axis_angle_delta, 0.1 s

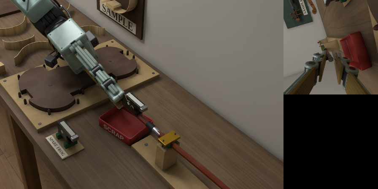R 955 -170 75, 0 -98 -17, 42 16 -89, 24. Camera 548 -731 657, 50 58 -64, 78 -62 5

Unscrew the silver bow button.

position: 0.0 0.0 0.0; rotation: 0.02 0.99 0.15 17.2; gripper: 1.2
